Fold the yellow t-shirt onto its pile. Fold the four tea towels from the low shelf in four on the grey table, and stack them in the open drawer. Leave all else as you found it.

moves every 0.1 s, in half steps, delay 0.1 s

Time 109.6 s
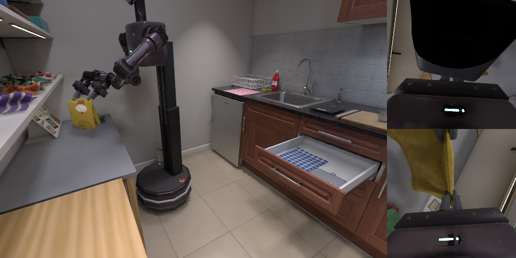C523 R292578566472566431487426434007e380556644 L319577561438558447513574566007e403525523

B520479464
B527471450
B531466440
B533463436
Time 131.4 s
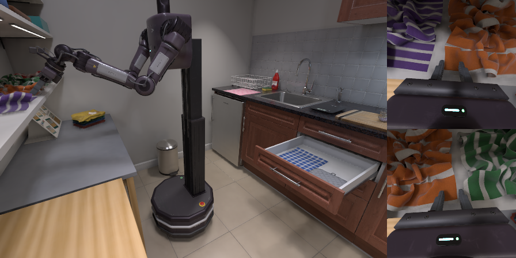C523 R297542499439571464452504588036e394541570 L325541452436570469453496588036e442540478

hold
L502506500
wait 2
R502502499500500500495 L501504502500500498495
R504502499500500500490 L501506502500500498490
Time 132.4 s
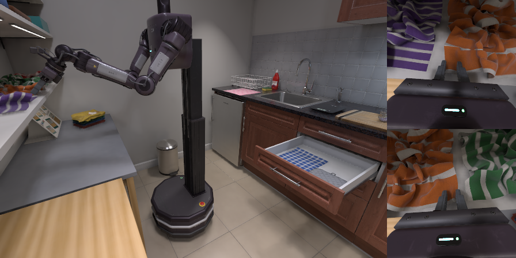C523 R298542498439570464452504588020e395541570 L325541452436570468452496588026e442540478

L499506506
R502504499502500500495 L500506506500500500490
L501504504500500500490
R502504499500500498497 L501506504502500499492
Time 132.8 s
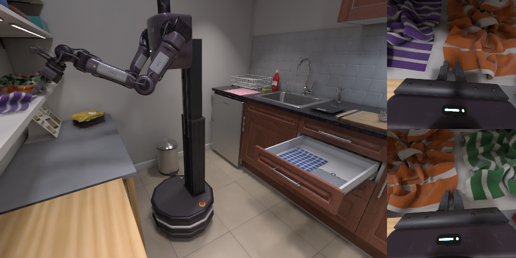C523 R298541497439570464452503588010e394541569 L324541453436570468452497588016e442540478

hold
R502504499500500498495 L501506504500500498492
R502504499 L499504506500500498495
R502504499
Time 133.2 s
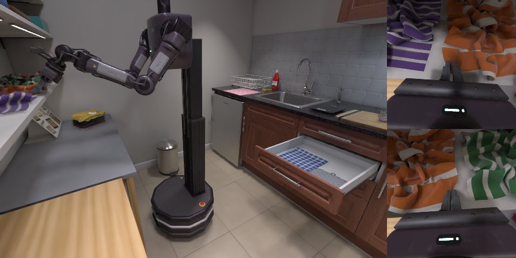C523 R298541497439571464452504588002e394541569 L324541454436570468453496588006e441540478

R502504499
hold
hold
hold
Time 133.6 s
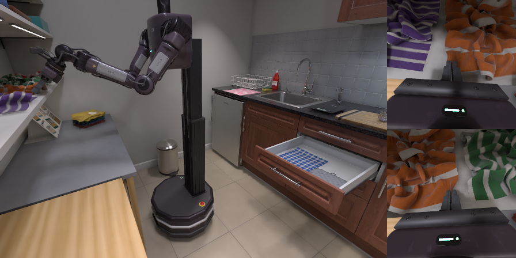C523 R299541497439571464452504588002e394541569 L324541454436570469453496588003e441539478

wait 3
Re491498512
Re484498521
R502504500500500500500e485498517
R503500503e489498512 L504502501
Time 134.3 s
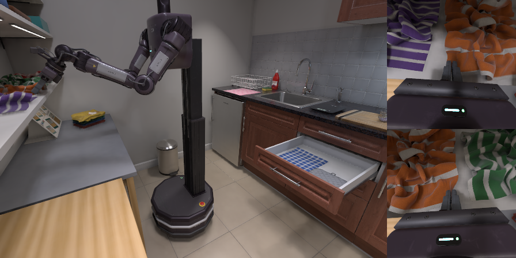C523 R299541496439570464452504588002e393541572 L324541454436570469453496588003e441539478

R507492504e490496508 L506492501
R511480507 L512480501
R515462512 L516462502
R522456518 L523454506
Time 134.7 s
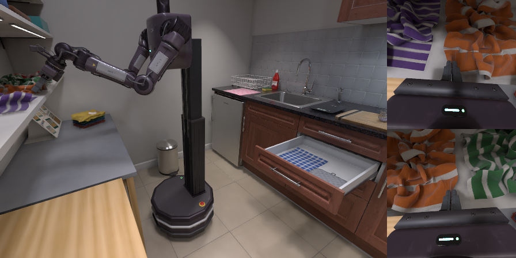C523 R300539497439571464452504588002e391541575 L325539454437571469453496588002e441539478

R530460522 L529458509
R533468525 L533468508
R533472525 L537474509
R534476527 L540478512
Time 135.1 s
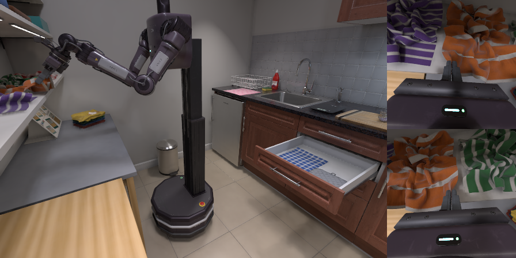C523 R306531502439571464452504588002e392542576 L331530456437571469453496588002e442539476

R538480528 L544480513
R542482531 L548482514
R545482534 L554482516
R548484537 L558486517
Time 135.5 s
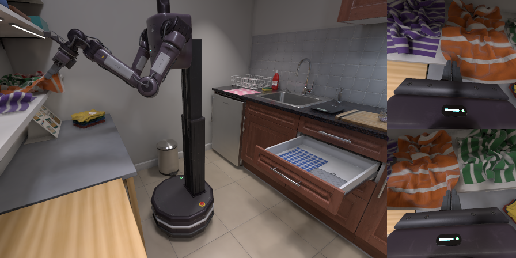C523 R314526509439570464452504588002e394545580 L341526459437571469453496588002e447541473

R550488539 L562488518
R548490539 L563490518
R546494538 L559494519
R541496533 L549498517
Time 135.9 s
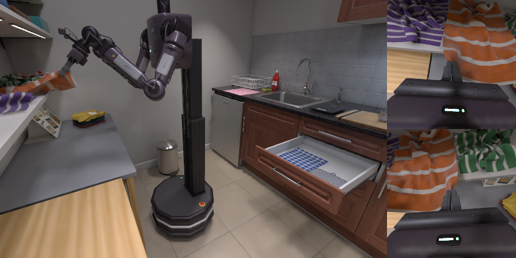C523 R324524517439570464452504588002e399548586 L354524463436571469453496588002e454544469

R531498524 L538498512
R517498513e510504502 L525498508
R507500506e505502495
Re501500494
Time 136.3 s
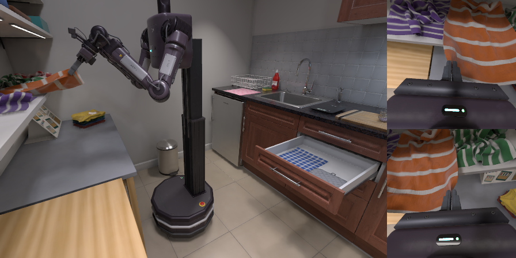C523 R330523522439571464452504588002e403550590 L361523465437571469453496588002e460545467

hold
R504498501 L504498501
hold
hold
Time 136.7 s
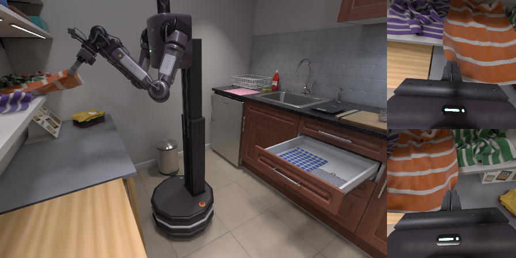C523 R330524522439571464452504588002e403551590 L361524465437571469453496588002e460545467

hold
hold
hold
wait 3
Re502500490
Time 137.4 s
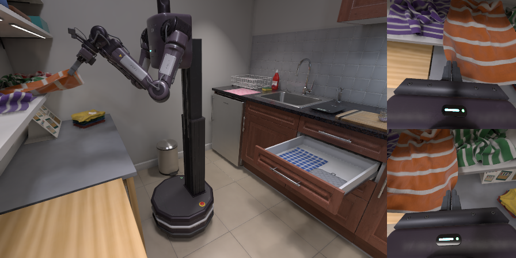C523 R330524522439571464452504588002e403551590 L361524465437571469452496588002e460545467

Re509502482
Re512502476
Re512500476
R501498502e510500478
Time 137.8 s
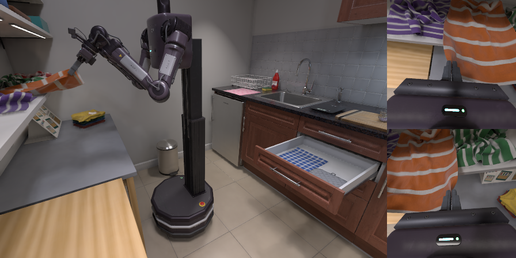C523 R330524522439571464452504588002e405551587 L361524465437571469452496588002e460545467

R501498504e504498484 L504498499
R500496506 L505496495
R498494508 L505494495
R498494508 L505494495
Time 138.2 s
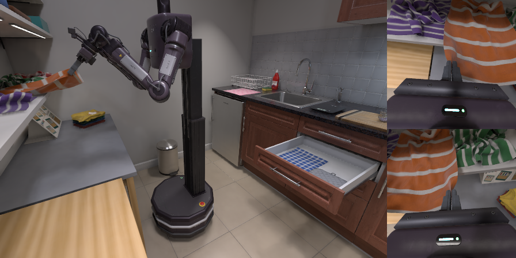C523 R330523523439571464452504588002e407551584 L361523464437571469453496588002e460545467

R500494508 L505494495
R500496506 L505496497
L504496499
R501498502
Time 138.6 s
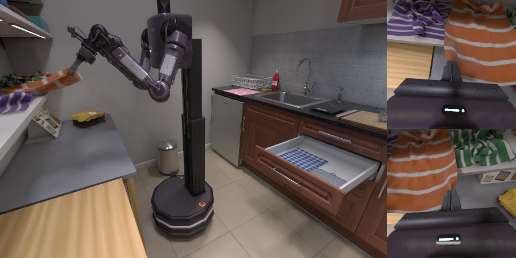C523 R329523524439571464452504588002e408551583 L362523463437571469452496588002e460546468

hold
hold
hold
hold
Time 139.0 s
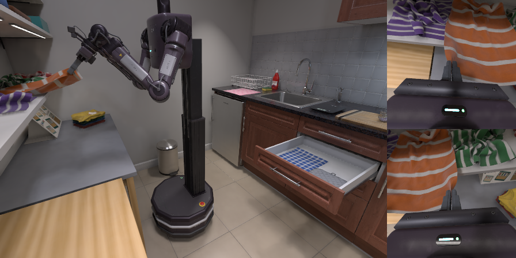C523 R329523524439571464452504588002e408551583 L362522463437571469453496588002e460546468

hold
L501500502
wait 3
B499500500
B493500500
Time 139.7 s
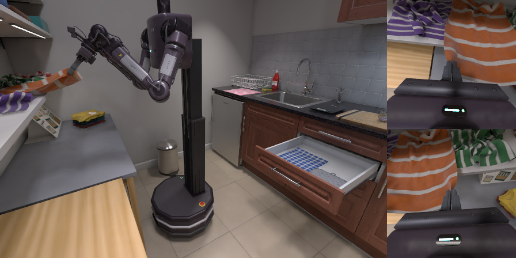C523 R329523524439571464452504588002e408551583 L362523463437571469452496588002e460546468

B481500500
B467500500
B455500500
B446500500
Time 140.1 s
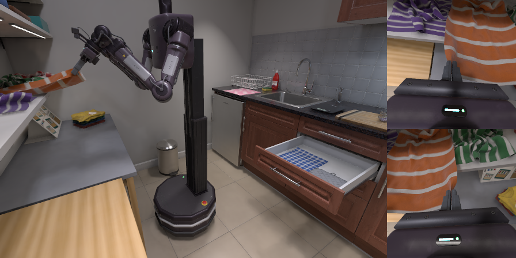C523 R334523527440571464452504588002e415551587 L367523466437571469453496588002e467546471

B441500500
B440500499
B443500499
B449500500
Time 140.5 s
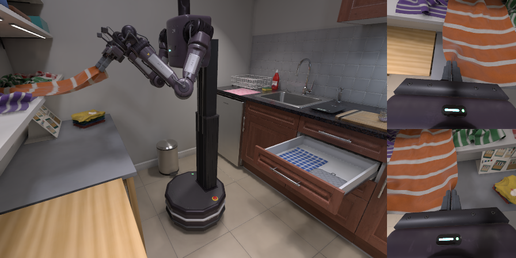C523 R359522541439570464452504588002e437551599 L392522480436571469453496588002e490546483

B457500500
B467500500
B480500500
hold
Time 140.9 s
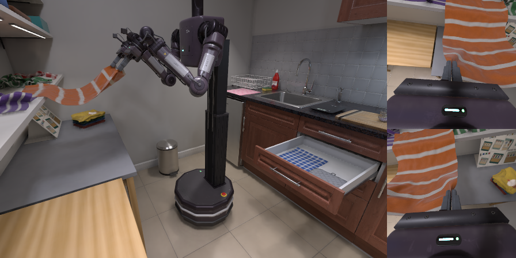C523 R376522550439571464453504588002e454551608 L409522489437571469453496588002e507546493

hold
hold
hold
hold
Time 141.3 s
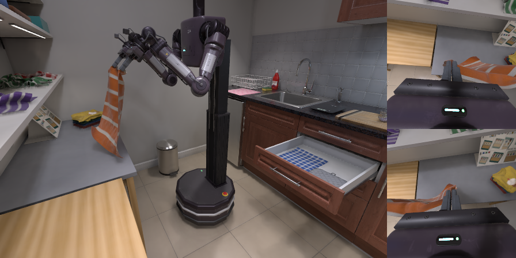C523 R376523550439571464453504588002e455551609 L409523489437571469453496588002e508546494

hold
hold
hold
hold
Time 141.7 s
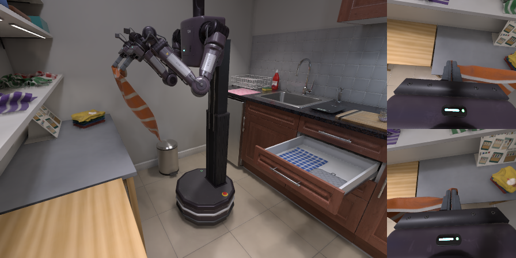C523 R378522551439570464452504588002e456551609 L411522490437571469453496588002e508546494

hold
hold
hold
hold
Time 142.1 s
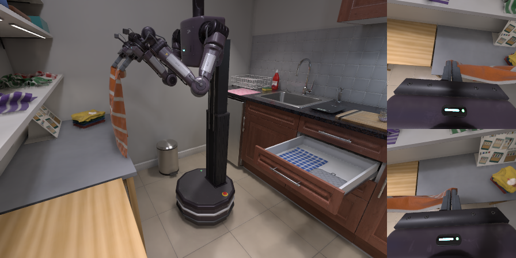C523 R377523550439571464453504588002e456551609 L410523489437571469453496588002e508546494

hold
hold
hold
hold
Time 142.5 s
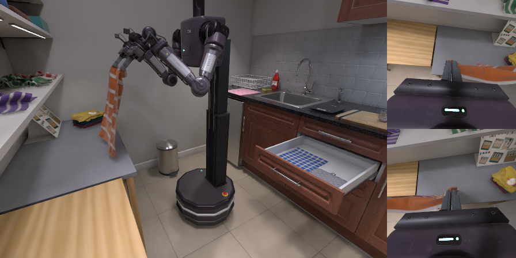C523 R377522550439571464453504588002e456551609 L410522490437571469453496588002e508546494

hold
hold
hold
hold
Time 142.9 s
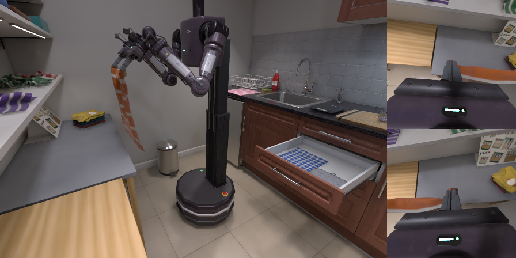C523 R377523550439571464453504588002e456551609 L410523490437571469453496588002e508546494

hold
hold
hold
hold
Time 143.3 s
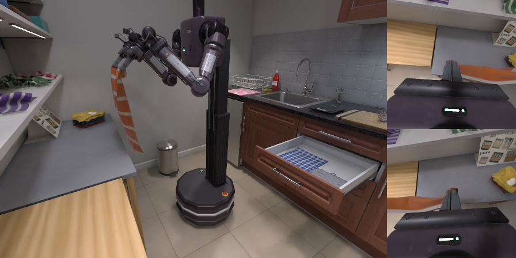C523 R377523550439571464453504588002e456551609 L410523490437571469453496588002e508546494

hold
hold
hold
hold
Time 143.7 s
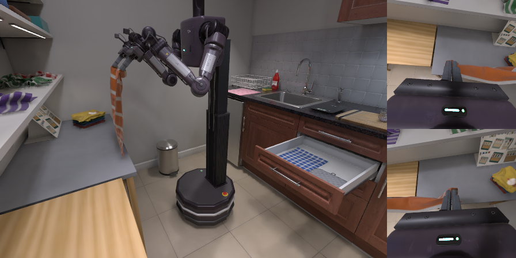C523 R377523550439571464453504588002e456551609 L410523490437571469453496588002e508546494

hold
hold
hold
hold
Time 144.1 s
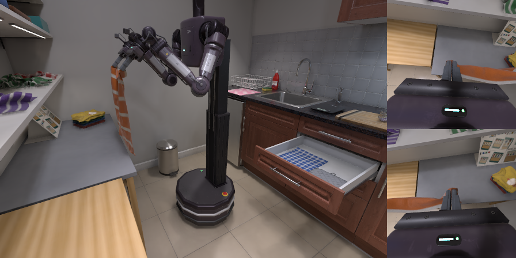C523 R377523550439571464453504588002e456551609 L410523490437571469453496588002e508546494

hold
hold
hold
hold
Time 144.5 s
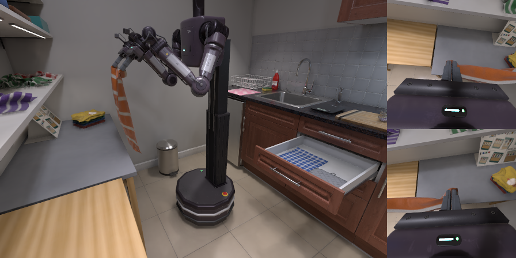C523 R377523550439571464453504588002e456551609 L410523490437571469453496588002e508546494

hold
hold
hold
hold
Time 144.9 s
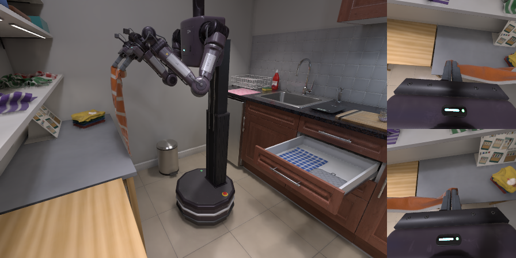C523 R377523550439571464453504588002e456551609 L410523490437571469453496588002e508546494

hold
hold
hold
hold
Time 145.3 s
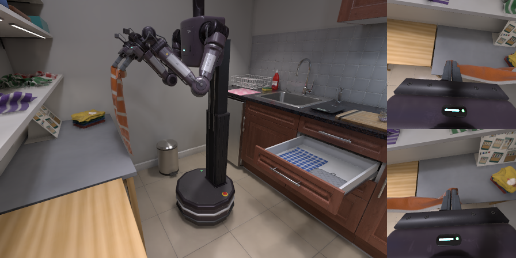C523 R377523550439571464453504588002e456551609 L410523490437571469453496588002e508546494

hold
hold
hold
hold
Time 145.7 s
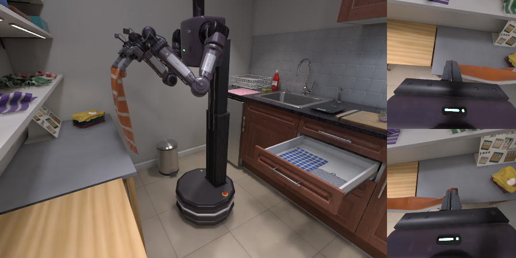C523 R377523550439571464453504588002e456551609 L410523490437571469453496588002e508546494

hold
hold
hold
hold
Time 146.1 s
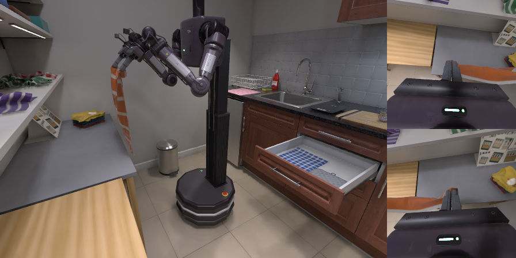C523 R377523550439571464453504588002e456551609 L410523490437571469453496588002e508546494

hold
hold
hold
hold
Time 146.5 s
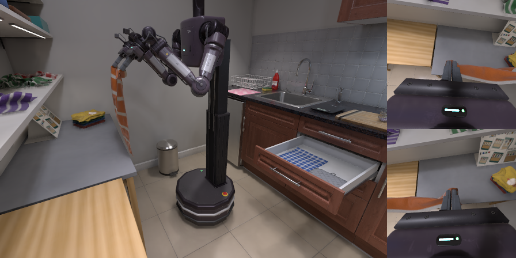C523 R377523550439571464453504588002e456551609 L410523490437571469453496588002e508546494

hold
hold
hold
hold
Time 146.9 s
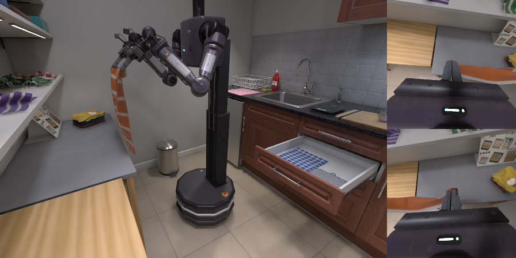C523 R377523550439571464453504588002e456551609 L410523490437571469453496588002e508546494

hold
hold
hold
hold
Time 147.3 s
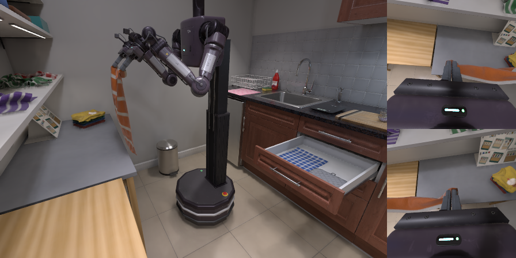C523 R377523550439571464453504588002e456551609 L410523490437571469453496588002e508546494

hold
hold
hold
hold
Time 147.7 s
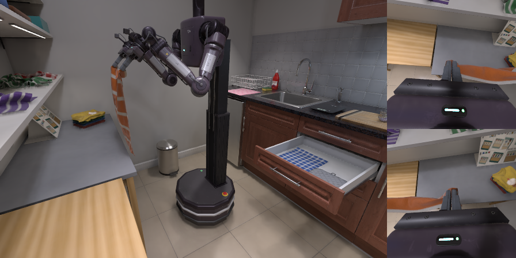C523 R377523550439571464453504588002e456551609 L410523490437571469453496588002e508546494

hold
hold
hold
hold
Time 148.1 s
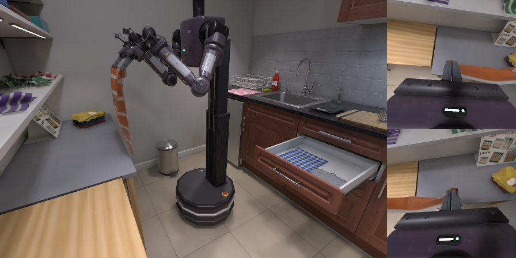C523 R377523550439571464453504588002e456551609 L410523490437571469453496588002e508546494

hold
hold
hold
hold
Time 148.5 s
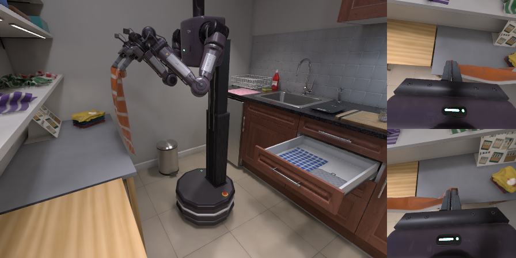C523 R377523550439571464453504588002e456551609 L410523490437571469453496588002e508546494

hold
R504502501 L504502501
R503518503 L504520501
R501538502 L504538501
R501552504 L504550501
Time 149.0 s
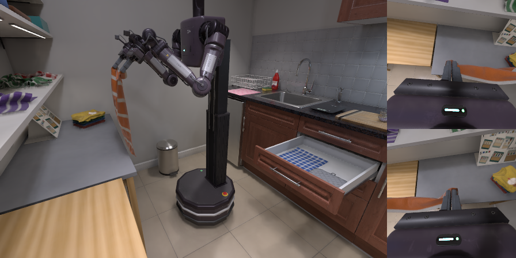C523 R377526550439571464453504588002e457552611 L410526490437571469453496588002e510546494

R503556505 L504554499
R503554505 L504552499
R501546504 L502546499
R501524502 L502526500
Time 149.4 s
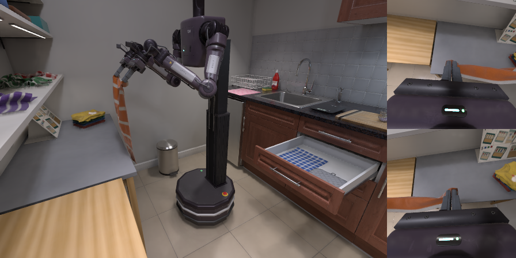C523 R377538551439571464453504588002e462554619 L410538489437571469453496588002e518549496

R502506500 L502508500
hold
hold
hold
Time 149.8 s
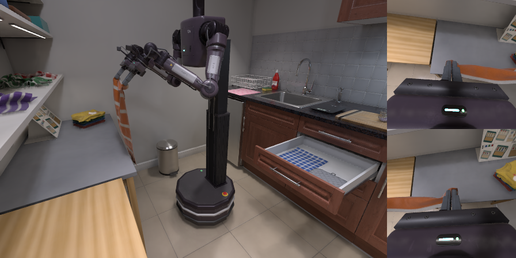C523 R377540551439571464452504588002e463554622 L410540489437571469453496588002e520550496

B502500500
B507500500
B516500500
B526500500
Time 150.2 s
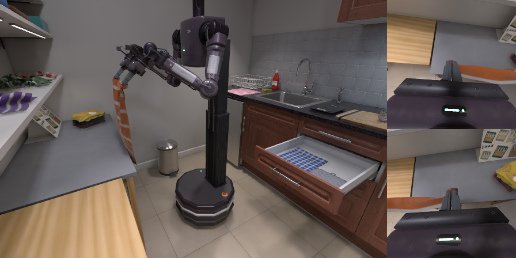C523 R376540551439570464452504588002e462554621 L409540489437571469453496588002e519550496

B534500500
B539500500
B543500500
B546500500
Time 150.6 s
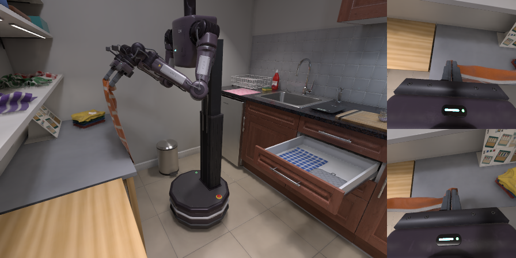C523 R361540543439571464453504588002e449554614 L394540480437571469453496588002e506550489

B546500500
B544500500
B541500500
B536500500
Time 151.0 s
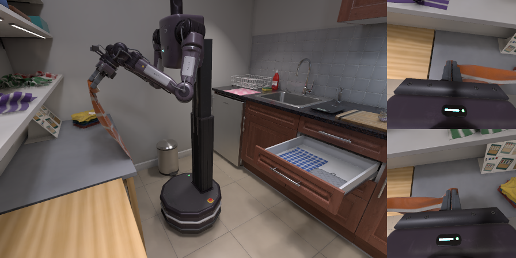C523 R343540533439571464453504588002e431554605 L377540471437571469453496588002e488550479

B529500500
B521500500
B512500500
hold
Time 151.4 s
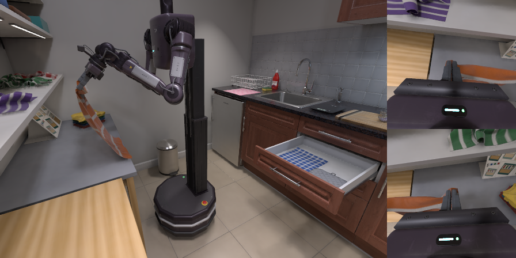C523 R332540527439571464453504588002e420554599 L366540465437571469453496588002e477550473

hold
hold
hold
hold
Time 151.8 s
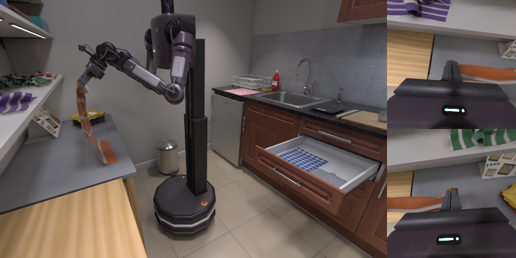C523 R334540528439570464452504588002e419554598 L367540466437571469453496588002e476550472

hold
hold
hold
hold
